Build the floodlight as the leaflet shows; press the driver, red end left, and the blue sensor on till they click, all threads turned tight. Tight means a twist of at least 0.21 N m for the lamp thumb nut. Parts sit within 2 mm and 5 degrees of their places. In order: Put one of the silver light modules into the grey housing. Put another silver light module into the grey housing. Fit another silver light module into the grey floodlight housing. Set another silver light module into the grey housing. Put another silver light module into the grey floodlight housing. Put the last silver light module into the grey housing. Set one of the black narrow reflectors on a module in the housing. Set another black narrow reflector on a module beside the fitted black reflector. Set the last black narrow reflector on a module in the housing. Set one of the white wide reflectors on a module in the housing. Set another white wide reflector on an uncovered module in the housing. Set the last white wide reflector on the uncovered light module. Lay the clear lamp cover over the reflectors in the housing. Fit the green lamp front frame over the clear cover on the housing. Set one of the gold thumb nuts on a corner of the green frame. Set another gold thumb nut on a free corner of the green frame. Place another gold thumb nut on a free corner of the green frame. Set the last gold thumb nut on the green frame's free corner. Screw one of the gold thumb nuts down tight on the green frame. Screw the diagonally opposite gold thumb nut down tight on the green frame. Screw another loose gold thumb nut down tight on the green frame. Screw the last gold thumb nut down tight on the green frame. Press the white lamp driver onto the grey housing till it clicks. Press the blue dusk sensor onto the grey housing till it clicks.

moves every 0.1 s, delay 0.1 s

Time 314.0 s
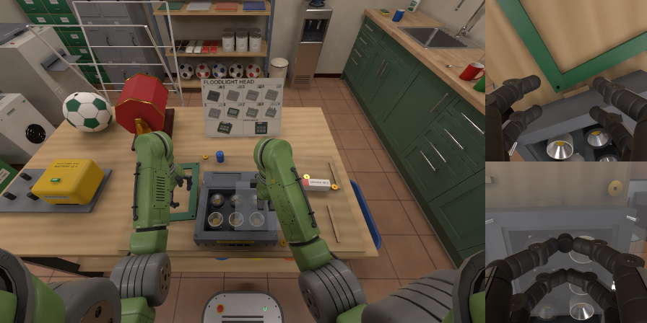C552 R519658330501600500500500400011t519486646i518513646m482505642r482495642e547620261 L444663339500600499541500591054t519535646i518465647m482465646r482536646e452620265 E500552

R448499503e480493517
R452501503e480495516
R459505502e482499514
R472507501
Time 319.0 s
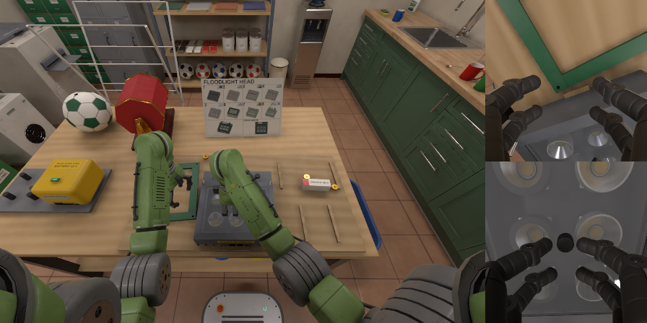C552 R493672332500600498500498400025t519478646i518519646m482518645r482482646e535625270 L445663339500600499541500591054t519535646i518465647m482465646r482536646e452621266 E500552

R500485499501500500500i500501500
R500485499
R500487499501500500500
R501492499
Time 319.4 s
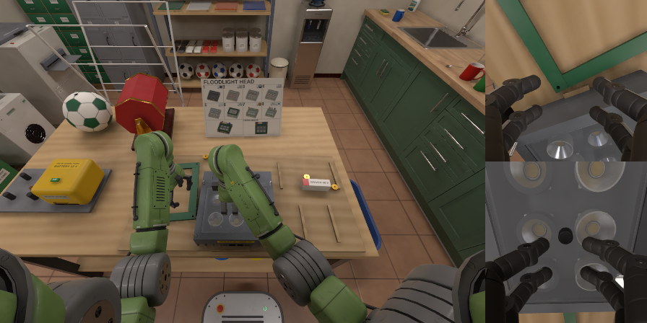C552 R492666332500600499500499400034t519475647i518525647m482524647r482476647e535622270 L444663339500600499541500591054t519535646i518465647m482465646r482536646e452621266 E500552

R501496499
hold
R501499499
hold
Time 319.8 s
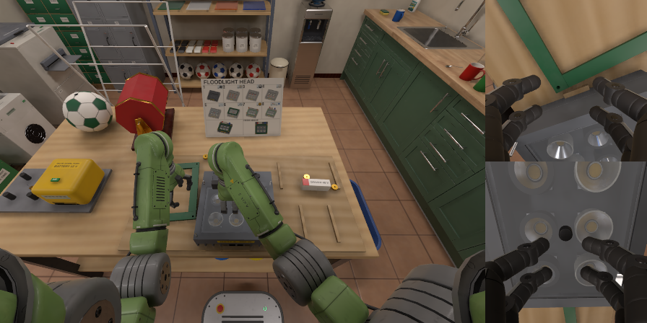C552 R492664332500600500500500400034t519475647i518525647m482524647r482476647e535621270 L445663339500600499541500591054t519535646i518465647m482465646r482536646e452621266 E500552

B501503501
B504511506
B507522512
B511534518
B514543523
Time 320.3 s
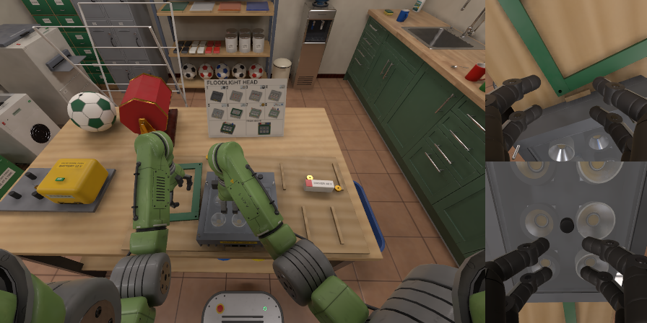C552 R492664332499600500500500400034t519475647i518525647m482524647r482476647e531621272 L444662340500600500541501591054t519535646i518465647m482465646r482536646e448621267 E500552

B516551527
B517556530
B518558531
B517557531
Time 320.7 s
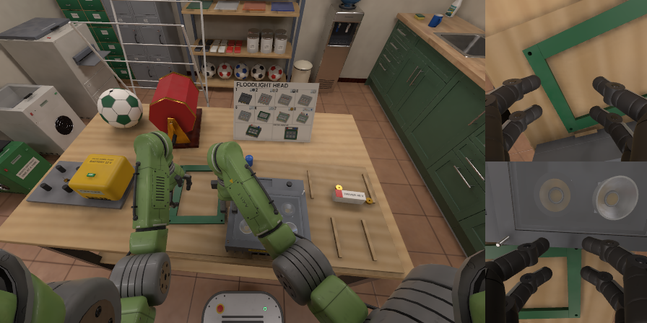C552 R492664332500600500500500400034t519475647i518525647m482524647r482476647e535621270 L444663339500600499541501591054t519535646i518465647m482465646r482536646e452621265 E500552

B516553528
B514548525
B512539521
B509528516
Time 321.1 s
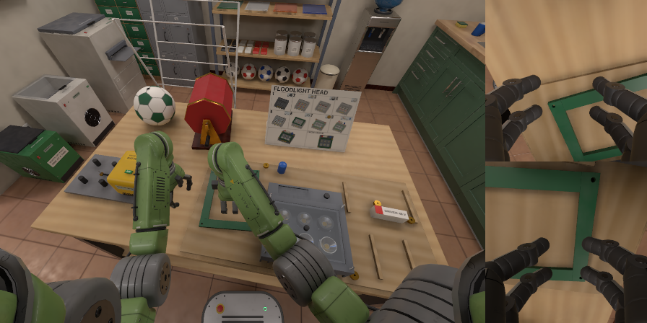C552 R493664331500600500500500400034t519475647i518525647m482524647r482476647e536621270 L445663339500600499541500591054t519535646i518465647m482465646r482536646e453621265 E500552

B506516509
hold
hold
hold
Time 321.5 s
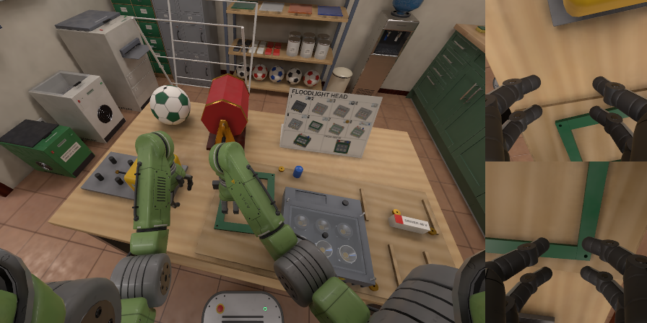C552 R494664331500600500500500400034t519475647i518525647m482524647r482476647e538621269 L446663339501600499541500591054t519535646i518465647m482465646r482536646e455621265 E500552

hold
hold
hold
hold
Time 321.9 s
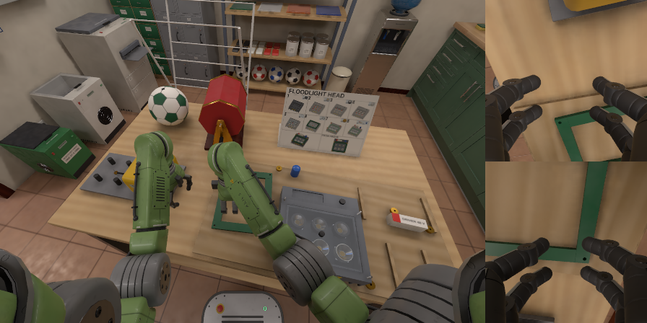C552 R492664332500600500500500400034t519475647i518525647m482524647r482476647e534621271 L444663339500600500541500591054t519535646i518465647m482465646r482536646e451621266 E500552

hold
hold
R506501504t500499500i500501500m500502500r500498500
R509505512500501500500t500495500i500505500m500506500r500495500 L502500498t500498500i500503500m500502500r500498500
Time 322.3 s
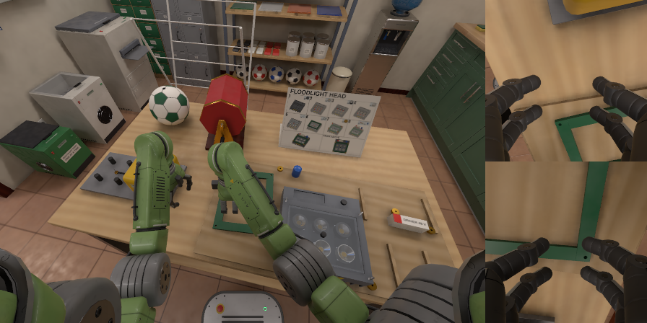C552 R493664332500600500500500400034t519475647i518525647m482524647r482476647e536621270 L445663339500600499541500591054t519535646i518465647m482465646r482536646e453621265 E500552

R515510524500502500500m500505500 L507503497500499500500t500496500i500505500m500504500r500495500
R520514534500502500500 L515507494500497500500t500495500i500505500m500504500
R525516540501503500500 L528513488500495500500m500504500r500496500
R528517542501503500500 L539518483500493500500t500494499i500509498m500509499r500491499
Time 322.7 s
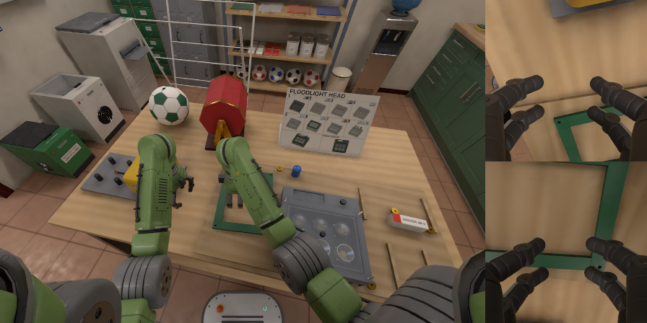C552 R498668341500600499498499400043t519471647i518529647m482529647r482471647e535622276 L447664338500600500539500592047t519532646i518469647m482468646r482532646e453622264 E500552

R529517543501503501500 L547521480500491500500t500499500i500501500m500501500r500499500
R528516542501503501500 L549521479500490500500
R528517543502503500500 L550522478500490500500m500497501r500502501
R527517543502503500500 L548523479500491499500
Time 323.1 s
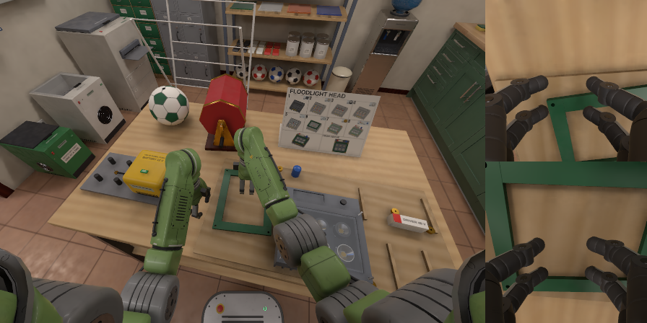C552 R509676359500600499494499400044t519470647i518530647m482529647r482471647e536621288 L465673331499600500528500596041t519529646i518472646m482471646r482529646e456629257 E500552

R526517542501503500500 L547522480500491499500
R523515538501502500500 L543520482500492499500
R518511528502502500500 L534515485500494499500
R512506518 L522510489500496499500
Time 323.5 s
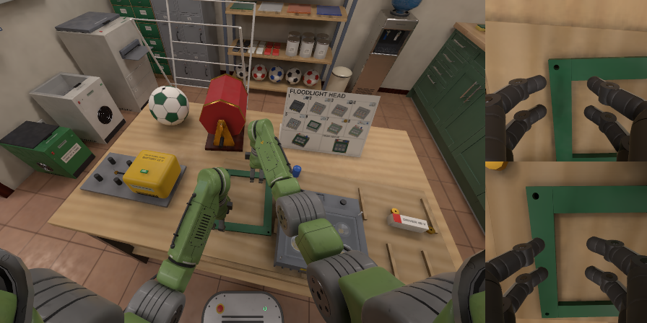C552 R520683377500600498490498401044t519470647i518530647m482529647r482471647e538617303 L485682323499600500515500599042t519529646i518471647m482470647r482529647e458635252 E500552

R506502508 L511504494
L503500497500499499500
L500499499
hold
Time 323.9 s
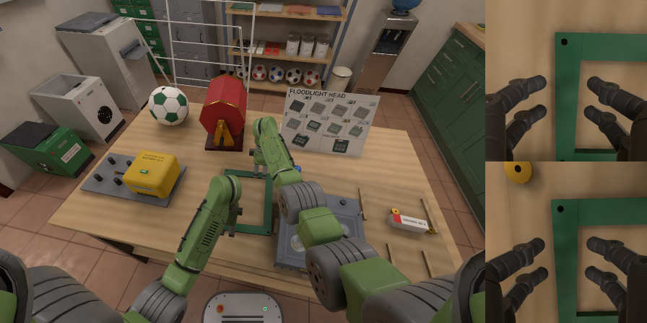C552 R523685382500600500489500401044t519470647i518530647m482529647r482471647e539615307 L490685320499600500511500599042t519529646i518471647m482470647r482529647e458637252 E500552

hold
hold
hold
L499499500
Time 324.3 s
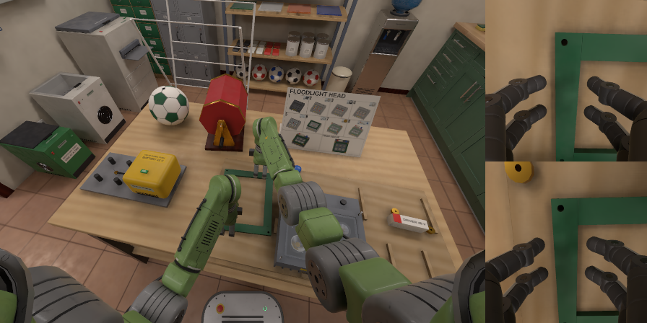C552 R523685382500600500489500401044t519470647i518530647m482529647r482471647e539615306 L491685320500600500511500599042t519529646i518471647m482470647r482529647e458637252 E500552

hold
L500500499
hold
hold
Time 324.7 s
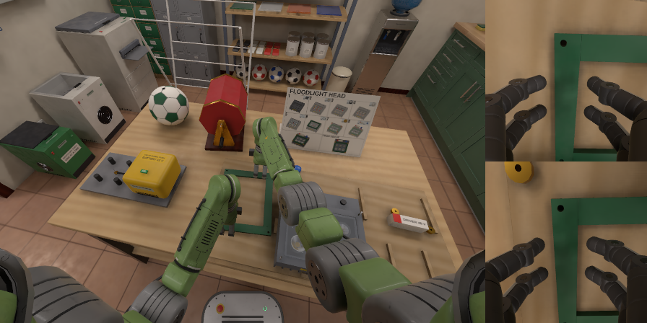C552 R523685382500600500489500401044t519470647i518530647m482529647r482471647e539615306 L490685321500600500511500599042t519529646i518471647m482470647r482529647e458637252 E500552

R499506499 L499506500
R498513499500501500500 L499513500
R499517499 L499517499500501500500
R500516500 L500517499
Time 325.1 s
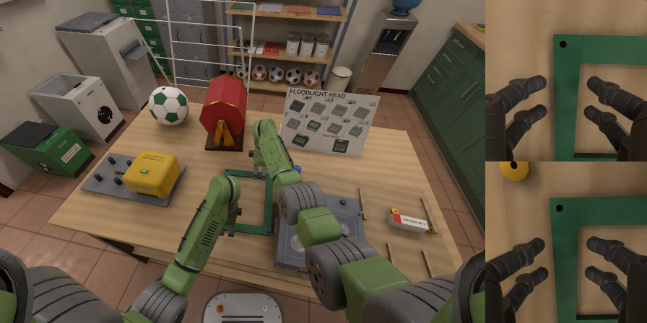C552 R522688382500600500488500401044t519470647i518530647m482529647r482471647e539615307 L490688321500600500511500599042t519529646i518471647m482470647r482529647e458638252 E500552

R500514499 L500514499
R500509499 L500509499
L500504499
Lm500501500r500501500
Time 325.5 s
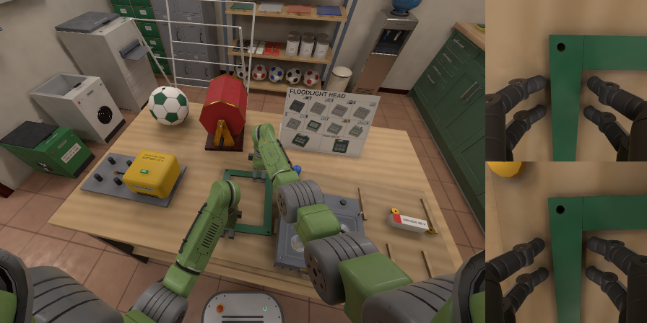C552 R522693382500600500488500401044t519470647i518530647m482530647r482471647e539616308 L490693321500600500512500599042t519529646i518471647m482470647r482529647e458640252 E500552

Rt500506500i500495500m500495500r500506500 Lt500495500i500505500m500505500r500494500
Rt500511500i500490500m500490500r500511500 Lt500489500i500510500m500511500r500489500
Rt500504499i500493499m500493499r500507499 Lt500497500i500506499m500507499r500493499
Rt500513495i500478493m500479493r500524492 Lt500488496i500523493m500521493r500477493
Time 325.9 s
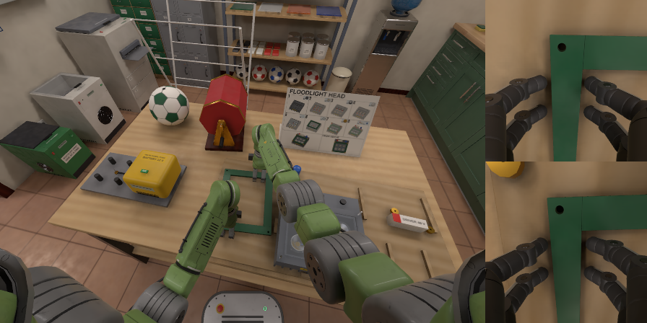C552 R522693383500600500488500401040t519474647i518529647m482528647r482471647e539615309 L490693322500600500512500599039t519526646i518472647m482471647r482529647e458640252 E500552

Rt500522490i500465484m500465484r500538483 Lt500478490i500536483m500534484r500462483
Rt500529486i500460478m500459478r500541478 Lt500471485i500542477m500541477r500457477
Ri500461479 Li500540478m500539479r500461479
R500501498 L500501499
R500498498 L500498499
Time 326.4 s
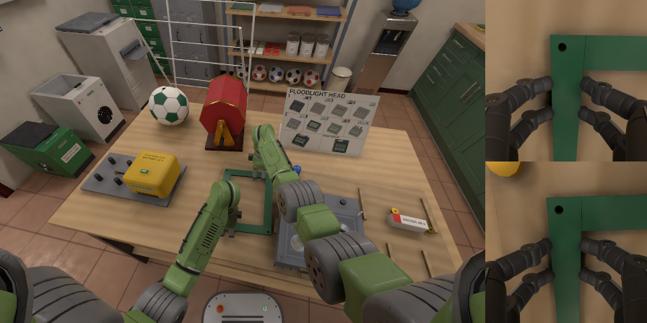C552 R522693383500600500488500401026t519479645i518521645m482521645r482480645e539616309 L490693321500600500512500599025t519521645i518479645m482480645r482521645e458640252 E500552

R500494498 L500494498
R500484498 L500484499
R500470498 L500470499
R501460498 L500460498
